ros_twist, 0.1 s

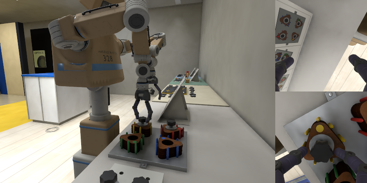R 294 -95 91, 0 0 -100, 87 -50 0, 49, tips 0 -33 146, 0 32 147. L 277 185 135, 0 0 -100, -92 -40 0, 102, tips 0 60 146, 0 -59 147. Base. Camera 484 -810 352, -28 94 -17, 96 29 0

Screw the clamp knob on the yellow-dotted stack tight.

right_twist: {linear: {x: 0.000, y: 0.000, z: 0.000}, angular: {x: 0.00, y: 0.00, z: 1.92}}
right_gripper: {position: 0.026}
right_thumb: {thumb_x: 0.000, thumb_y: 0.035, thumb_z: 0.000}
right_index: {index_x: 0.000, index_y: -0.034, index_z: 0.000}
left_twist: {linear: {x: 0.000, y: 0.000, z: 0.000}, angular: {x: 0.00, y: 0.00, z: 0.00}}
left_gripper: {position: 0.102}
left_thumb: {thumb_x: 0.000, thumb_y: 0.000, thumb_z: 0.000}
left_index: {index_x: 0.000, index_y: 0.000, index_z: 0.000}
cmd_vel: {linear: {x: 0.000, y: 0.000}, angular: {z: 0.00}}
